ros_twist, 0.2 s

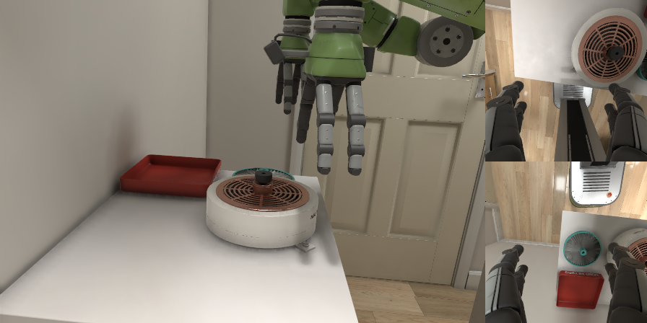R 370 -273 178, 0 0 -100, 0 100 0, 126, tips 18 -74 147, 18 74 147, -18 74 147, -18 -74 147. L 379 87 169, 0 0 -100, 0 -100 0, 126, tips 18 74 147, 18 -74 147, -18 -74 147, -18 74 147. Base. Camera 514 586 298, -5 -96 -29, -100 3 5

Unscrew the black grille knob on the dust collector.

right_twist: {linear: {x: -0.002, y: 0.001, z: 0.001}, angular: {x: 0.00, y: 0.00, z: 0.00}}
right_gripper: {position: 0.122}
right_thumb: {thumb_x: 0.000, thumb_y: 0.032, thumb_z: 0.000}
right_index: {index_x: 0.000, index_y: -0.032, index_z: 0.000}
right_middle: {middle_x: 0.000, middle_y: -0.032, middle_z: 0.000}
right_ring: {ring_x: 0.000, ring_y: 0.032, ring_z: 0.000}
left_twist: {linear: {x: 0.042, y: -0.064, z: -0.015}, angular: {x: 0.00, y: 0.00, z: -0.48}}
left_gripper: {position: 0.122}
left_thumb: {thumb_x: 0.000, thumb_y: -0.035, thumb_z: 0.000}
left_index: {index_x: 0.000, index_y: 0.035, index_z: 0.000}
left_middle: {middle_x: 0.000, middle_y: 0.035, middle_z: 0.000}
left_ring: {ring_x: 0.000, ring_y: -0.035, ring_z: 0.000}
cmd_vel: {linear: {x: 0.000, y: 0.000}, angular: {z: 0.00}}
